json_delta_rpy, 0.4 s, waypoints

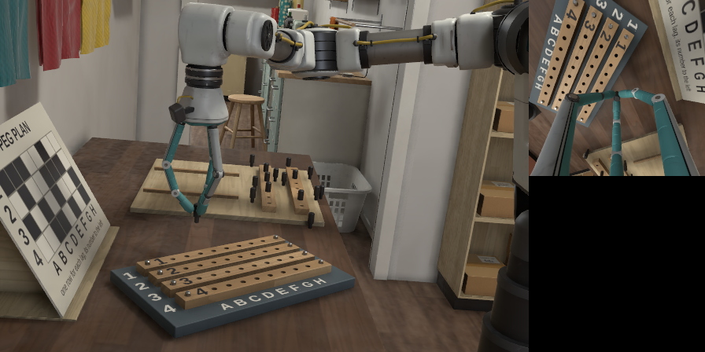R 588 3 101, -1 0 -100, 64 -77 0, 8, tips 0 -10 200, 9 5 199, -10 6 199. Base. Camera 471 1026 453, 1 -96 -27, -100 -3 9

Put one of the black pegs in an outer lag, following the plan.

{"arm": {"position": {"x": 25.5, "y": 70.9, "z": -14.0}, "rotation": {"roll": 0.6, "pitch": -0.9, "yaw": 0.1}, "grip": 0.00, "thumb": {"thumb_x": 0.0, "thumb_y": 6.5, "thumb_z": -2.2}, "index": {"index_x": -9.0, "index_y": -5.6, "index_z": -3.7}, "middle": {"middle_x": 8.7, "middle_y": -5.3, "middle_z": -3.2}}, "base": {"forward": 0.0, "left": -0.7, "turn_left": 0.0}}
